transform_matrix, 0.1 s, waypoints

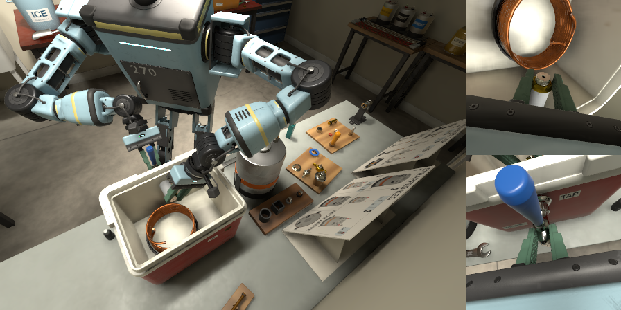R 390 77 920, 49 48 -73, 71 -70 1, 20. L 490 184 921, 31 -47 -82, 57 -60 56, 31. Base. Camera 807 392 1542, -64 -8 -76, -19 98 6
right matrix: 0.508 0.709 0.489 0.390 0.520 -0.705 0.482 0.077 0.687 0.010 -0.727 0.920; gripper: 0.020
left matrix: 0.759 0.570 0.314 0.490 0.646 -0.600 -0.472 0.184 -0.081 0.561 -0.824 0.921; gripper: 0.031
base: 0.000 0.000 0.000

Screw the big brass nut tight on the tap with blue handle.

right matrix: 0.531 0.702 0.475 0.390 0.514 -0.712 0.478 0.077 0.674 -0.009 -0.739 0.915; gripper: 0.000
left matrix: 0.776 0.513 0.367 0.490 0.626 -0.559 -0.543 0.183 -0.073 0.651 -0.755 0.921; gripper: 0.018
base: 0.000 0.000 -0.001
